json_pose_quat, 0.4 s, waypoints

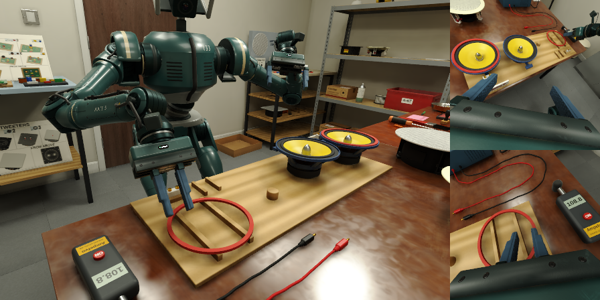R 672 -245 63, 68 6 -73, 3 -100 -5, 27. L 371 243 218, 63 -41 -66, -49 -87 7, 110. Base. Camera 1054 -372 332, -81 46 -37, 48 88 4
{"right": {"position": [0.672, -0.245, 0.063], "rotation": [0.030, -0.931, -0.002, -0.364], "gripper": 0.027}, "left": {"position": [0.371, 0.243, 0.218], "rotation": [0.136, 0.885, -0.220, 0.387], "gripper": 0.110}, "base": [0.000, 0.000, 0.000]}

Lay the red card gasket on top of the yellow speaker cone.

{"right": {"position": [0.683, -0.270, 0.058], "rotation": [0.012, -0.926, -0.033, -0.377]}}
